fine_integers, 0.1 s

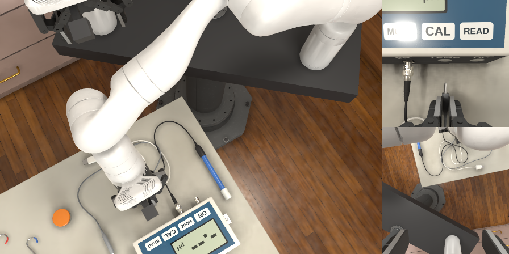R 344 -155 365, 2 8 -100, 48 -88 -6, 85. L 579 -48 59, 26 23 -94, 65 -76 -1, 8. Camera 645 69 880, -29 -6 -95, -18 98 -1
34414,-15505,36464,-29745,-7566,-673,8530,57910,-4828,5876,-27847,-10283,-5034,753

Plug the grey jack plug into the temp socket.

34411,-15498,36466,-29743,-7567,-672,8533,58120,-4632,5912,-27856,-10283,-5040,0
